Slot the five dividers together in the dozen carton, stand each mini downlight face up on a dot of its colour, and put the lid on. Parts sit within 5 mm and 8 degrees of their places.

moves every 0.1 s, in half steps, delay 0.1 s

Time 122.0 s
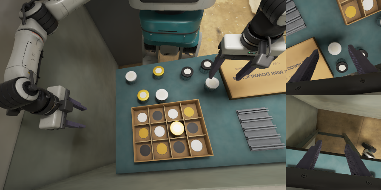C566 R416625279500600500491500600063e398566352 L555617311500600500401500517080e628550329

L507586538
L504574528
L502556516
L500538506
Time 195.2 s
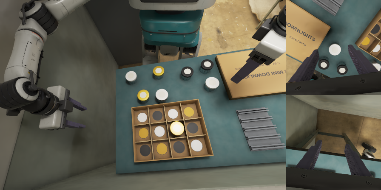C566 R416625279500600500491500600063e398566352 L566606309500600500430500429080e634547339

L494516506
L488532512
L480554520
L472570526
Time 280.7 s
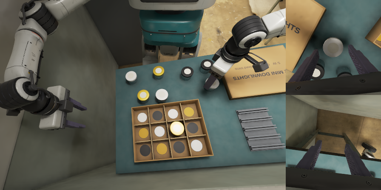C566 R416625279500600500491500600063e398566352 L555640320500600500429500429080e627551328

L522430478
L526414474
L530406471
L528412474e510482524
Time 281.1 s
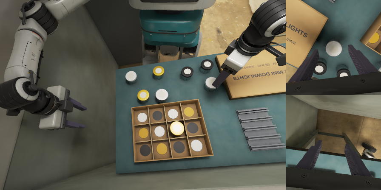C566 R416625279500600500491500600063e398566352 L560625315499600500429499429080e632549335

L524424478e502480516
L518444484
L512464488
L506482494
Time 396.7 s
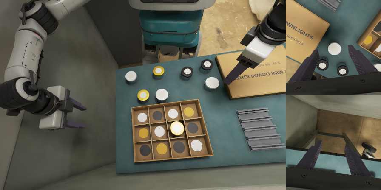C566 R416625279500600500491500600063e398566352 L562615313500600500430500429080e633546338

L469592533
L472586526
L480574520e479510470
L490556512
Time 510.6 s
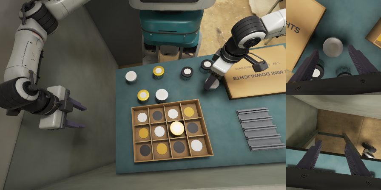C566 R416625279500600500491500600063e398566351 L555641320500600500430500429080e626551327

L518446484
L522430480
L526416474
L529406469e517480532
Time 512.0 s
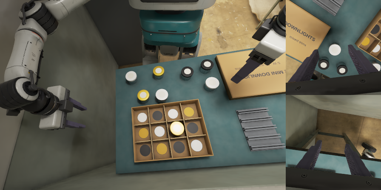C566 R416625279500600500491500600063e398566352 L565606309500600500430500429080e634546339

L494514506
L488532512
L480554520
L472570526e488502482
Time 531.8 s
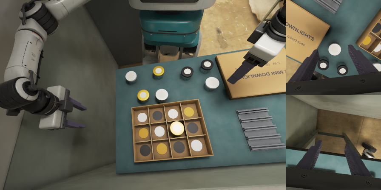C566 R416625279500600500491500600063e398566352 L565608310499600500429500429080e634546340

L502494498
hold
hold
L494516506
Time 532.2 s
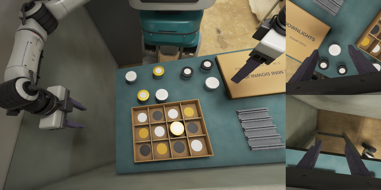C566 R416625279500600500491500600063e398566351 L566606309500600499430499429080e634545340

L486534512
L480554520
L474570526
L469584531e482504472
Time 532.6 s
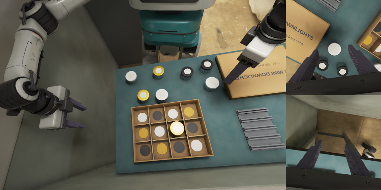C566 R416625279500600500491500600063e398566351 L562615313500600499430500429080e633546338

L467592533e475502466
L472586526
L480574520
L490556512
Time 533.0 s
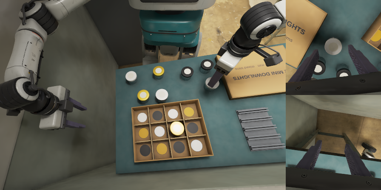C566 R416625279500600500491500600063e398566351 L556634319501600499430500429080e628548331

L496538506
L498520500
hold
L500500500
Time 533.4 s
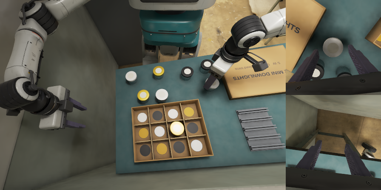C566 R416625279500600500491500600063e398566351 L555641320500600499430500429080e626551327

hold
L502496498
L504484494
L508468490502500500500
L516448486
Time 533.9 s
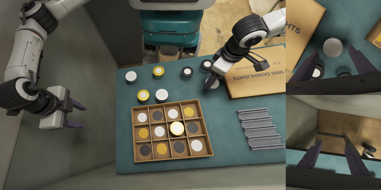C566 R416625279500600500491500600063e398566352 L555639319500600499430500429080e627550328

L522430480e525482534
L528414474e523480538
L530406471e521486534
L528412474e514488526
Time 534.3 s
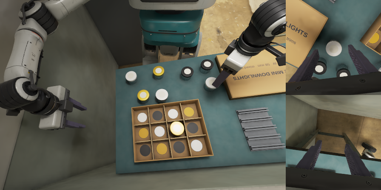C566 R416625279500600500491500600063e398566352 L560625315500600500430500429080e632547335

L524426476
L516446482
L512464488
L506482494
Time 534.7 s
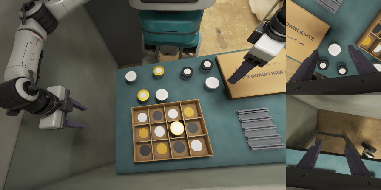C566 R416625279500600500491500600063e398566352 L565608310499600500430500429080e634545339

L502494498
hold
hold
L494516506
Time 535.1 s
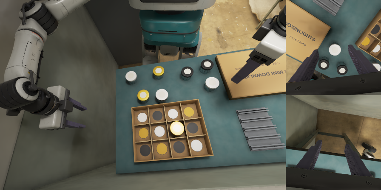C566 R416625279500600500491500600063e398566352 L566606309500600500430500429080e634545340

L488534514
L480554520
L472570526e490504482
L469584531e482502474
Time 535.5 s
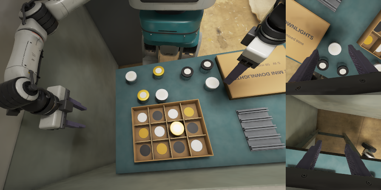C566 R416625279500600500491500600063e398566352 L562615313500600500430500429080e633546338

L467592533
L472586526
L480574518
L490556512
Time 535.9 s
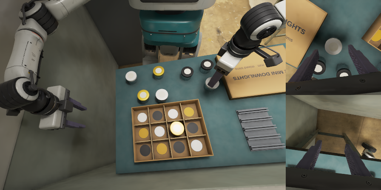C566 R416625279500600500491500600063e398566351 L556634319501600500430501429080e628548331

L496538506
L498520502
hold
hold
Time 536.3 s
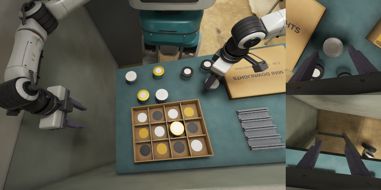C566 R416625279500600500491500600063e398566351 L555641320500600500430500429080e626551327

hold
L504484494
L510466490
L518446484
L522430478
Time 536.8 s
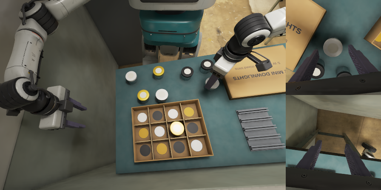C566 R416625279500600500491500600063e398566351 L556637319500600500430500429080e628550329

L526414474
L530406471
L528412474
L524426478
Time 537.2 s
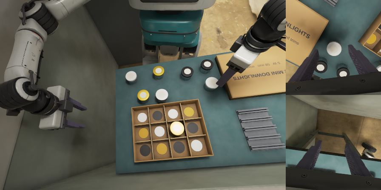C566 R416625279500600500491500600063e398566352 L561619313500600500430500429080e633548337

L518444482e502484510
L512464488e500484508
L506482494
hold
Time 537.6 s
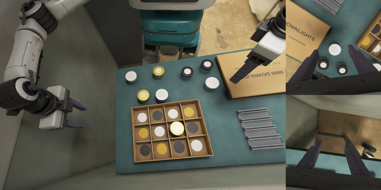C566 R416625279500600500491500600063e398566352 L565606310500600500430500429080e634546340

hold
hold
L494516506
L486534512
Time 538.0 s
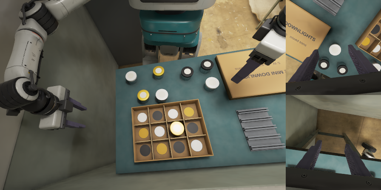C566 R416625279500600500491500600063e398566352 L565606309500600500430500429080e634545340

L478554520
L472570526
L469584531
L469592533e479510468
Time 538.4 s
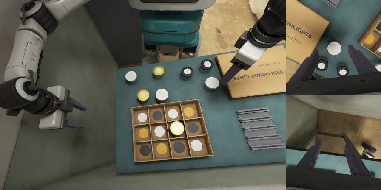C566 R416625279500600500491500600063e398566351 L560619314500600500430500429080e632547336

L474586528e477510468
L480574520e479514470
L488556510e486514478
L494538504
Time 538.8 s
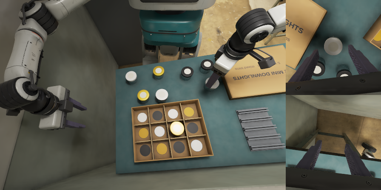C566 R416625279500600500491500600063e398566351 L555637320501600500430501429080e627549329

L498520502
hold
hold
hold
L500498498500502500500
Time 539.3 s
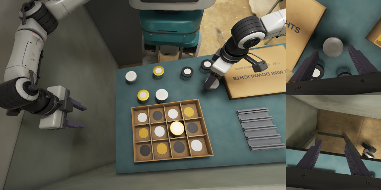C566 R416625279500600500491500600063e398566351 L555641320500600500430500429080e626551327

L500496498
L504484496
L510470492
L518448484
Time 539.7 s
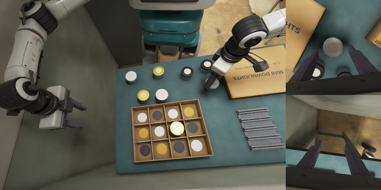C566 R416625279500600500491500600063e398566352 L555639320500600500429500429080e627551328

L522430478
L526414474
L530406471e519482534
L528412474e514480528
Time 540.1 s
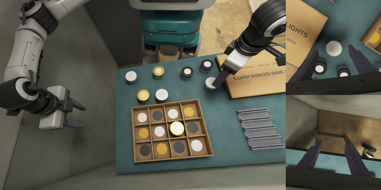C566 R416625279500600500491500600063e398566352 L560625315500600500429500429080e632549335

L524424478
L518444482
L512464488
L506484494
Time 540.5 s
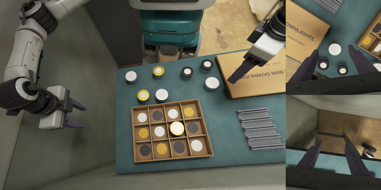C566 R416625279500600500491500600063e398566352 L565608310500600500429500429080e634546339

hold
hold
L494514506
L486532512
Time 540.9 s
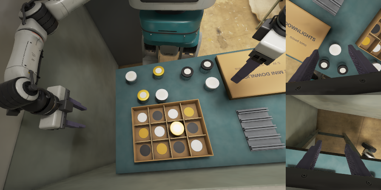C566 R416625279500600500491500600063e398566352 L566606309500600500429500429080e634545339

L478554520
L472570526
L469586531e484506474
L469592531e477506468
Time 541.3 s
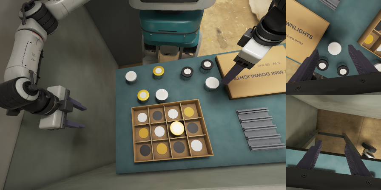C566 R416625279500600500491500600063e398566352 L561617314500600500429501429080e632547336

L474586526e479510468
L480574520
L488556512
L494538506
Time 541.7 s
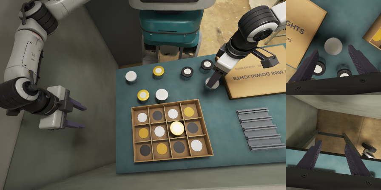C566 R416625279500600500491500600063e398566351 L556636319501600500429501429080e627549329

L498520500
L500506500
hold
hold
